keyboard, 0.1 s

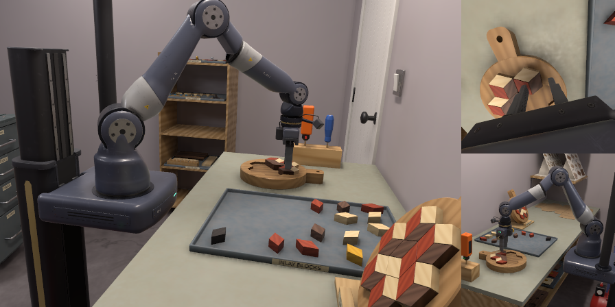R 196 329 1103, 0 100 1, -12 1 -99, 44. Base. Camera 404, 1 27 96, 100 -4 0

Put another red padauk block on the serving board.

> d3 r2 s13 q4
